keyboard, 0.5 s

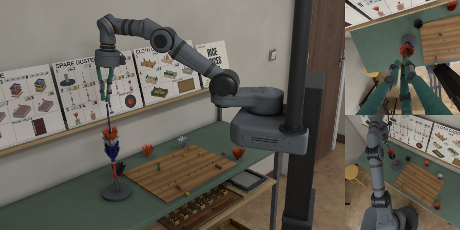R -298 413 1367, -13 99 -3, 32 7 94, 14. Base. Camera 888, -1 35 94, 100 4 0

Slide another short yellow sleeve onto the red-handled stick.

> f9 x2
